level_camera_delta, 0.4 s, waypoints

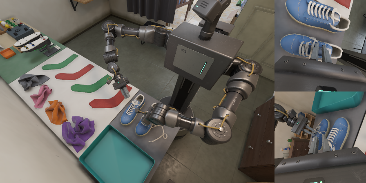R -100 731 461, 41 52 -75, -78 63 1, 14. L 28 805 358, -16 88 44, 55 -29 78, 12. Base. Camera 920, -4 83 56, 100 4 0

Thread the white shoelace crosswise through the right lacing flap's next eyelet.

R500500500 L515500499485507479500 B500500500
